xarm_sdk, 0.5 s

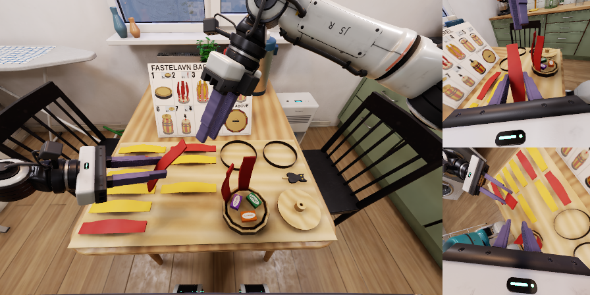R 429 32 265, -24 41 -88, 69 -57 -45, 30. L 403 165 168, 39 -82 -42, -90 -43 -1, 38. Base. Head 0 49. Camera 148 0 538, 66 0 -75, 0 -100 0
right.set_servo_cartesian([428.5, 31.6, 265.1, -153.2, -8.6, 46.5])
right.set_gripper_position(198)
left.set_servo_cartesian([403.2, 164.9, 167.7, -179.3, -65.2, -65.1])
left.set_gripper_position(249)
base.move(0.0, 0.0, 0.0)
head.move(-0.1, 48.7)

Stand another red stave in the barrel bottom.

right.set_servo_cartesian([439.4, 73.6, 256.0, -140.9, -2.0, 30.3])
left.set_servo_cartesian([399.4, 167.2, 173.9, -180.4, -68.2, -62.7])
left.set_gripper_position(183)
base.move(-0.2, 0.0, 0.0)
head.move(-0.3, 48.7)
